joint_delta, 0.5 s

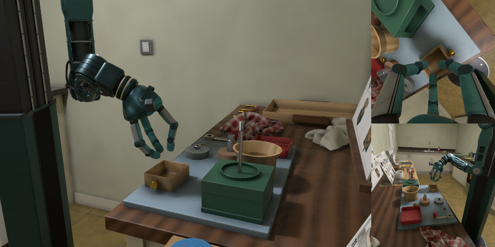R joints 66 -8 120 53 -77 125, 330 -232 114, 38 -1 -93, -92 11 -37, 26, tips 0 -21 153, 18 10 152, -18 10 152. Torso joints 825. Base. Camera 411 -966 380, -3 96 -27, 100 2 -2

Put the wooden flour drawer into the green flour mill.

R564581418487388677501t500500500i501501500m499501500 B500500500
